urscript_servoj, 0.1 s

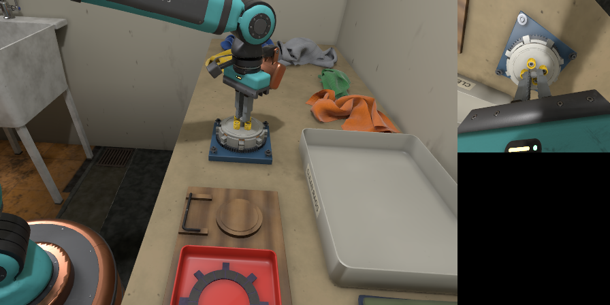R joints 0 5 101 0 74 -21, 700 0 95, 0 0 -100, -35 94 0, 14. Camera 421 -573 460, 31 73 -61, 93 -37 4
servoj([0.0012, 0.0869, 1.7618, 0.0025, 1.2912, -0.3580])
rq_move(223)

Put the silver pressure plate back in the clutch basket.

servoj([0.0018, 0.0883, 1.7680, 0.0025, 1.2835, -0.3586])
rq_move(254)
